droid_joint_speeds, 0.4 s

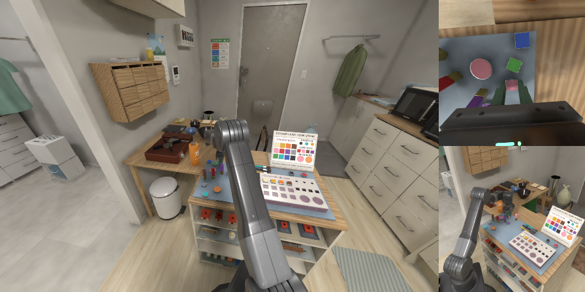R joints -52 59 49 0 71 -64, 525 488 32, 0 0 -100, 90 43 0, 25. Torso joints 335. Base. Camera -96 55 639, 69 50 -53, 58 -81 0

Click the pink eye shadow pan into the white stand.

[0.03, -0.15, 0.09, 0.00, 0.05, -0.03, 1.00, 0.000, 0.000, 0.000, 0.000]
